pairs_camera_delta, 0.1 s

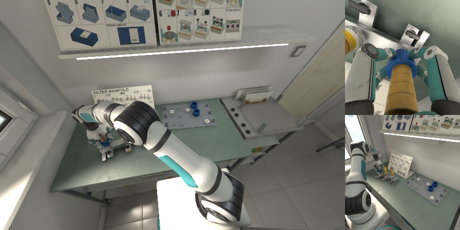R -426 162 780, -1 66 75, -99 -10 7, 53, tips 0 -36 146, 32 -9 147, 20 27 147, -19 30 147, -35 -10 146. Base. Camera 816, 0 -66 -75

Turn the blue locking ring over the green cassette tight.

position x=+4 y=-2 z=+1 rotation rx=+0.2 ry=+17.7 rz=+19.7 grip=-15 thumb thumb_x=+0 thumb_y=+3 thumb_z=-1 index index_x=-11 index_y=+2 index_z=-4 middle middle_x=-6 middle_y=-8 middle_z=-3 ring ring_x=+4 ring_y=-10 ring_z=-4 little little_x=+7 little_y=+1 little_z=-2 | base forward=+0 left=+0 turn_left=+0.0
